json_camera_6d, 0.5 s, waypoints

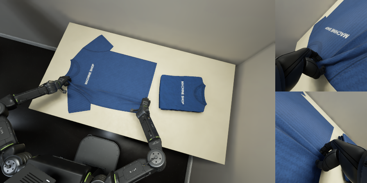R 43 96 1161, -3 26 96, 27 -93 26, 21, tips 14 28 102, 17 60 105, 3 64 105, -10 63 102, -23 64 92. L -541 -64 1190, -3 26 97, -26 93 -26, 11, tips 14 -35 100, 17 -57 104, 3 -61 104, -10 -63 102, -23 -64 92. Base. Camera 1156, 3 -27 -96
{"right": {"position": [0.043, 0.096, 1.161], "rotation": [-0.963, -0.265, 0.047, 0.268, -0.927, 0.261], "gripper": 0.021, "thumb": [0.014, 0.028, 0.102], "index": [0.017, 0.060, 0.105], "middle": [0.003, 0.064, 0.105], "ring": [-0.010, 0.063, 0.102], "little": [-0.023, 0.064, 0.092]}, "left": {"position": [-0.541, -0.064, 1.190], "rotation": [0.965, 0.260, -0.045, -0.263, 0.930, -0.257], "gripper": 0.011, "thumb": [0.014, -0.035, 0.100], "index": [0.017, -0.057, 0.104], "middle": [0.003, -0.061, 0.104], "ring": [-0.010, -0.063, 0.102], "little": [-0.023, -0.064, 0.092]}, "base": [0.000, 0.000, 0.000]}

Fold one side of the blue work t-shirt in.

{"right": {"position": [0.042, 0.098, 1.164], "rotation": [-0.963, -0.265, 0.047, 0.268, -0.928, 0.260], "gripper": 0.050, "thumb": [0.013, 0.006, 0.104], "index": [0.017, 0.073, 0.105], "middle": [0.003, 0.073, 0.105], "ring": [-0.010, 0.073, 0.102], "little": [-0.022, 0.073, 0.092]}, "left": {"position": [-0.541, -0.062, 1.191], "rotation": [0.965, 0.260, -0.043, -0.262, 0.928, -0.265], "gripper": 0.049, "thumb": [0.012, -0.006, 0.105], "index": [0.017, -0.073, 0.105], "middle": [0.003, -0.073, 0.105], "ring": [-0.010, -0.072, 0.102], "little": [-0.024, -0.073, 0.092]}, "base": [0.000, -0.001, 0.001]}
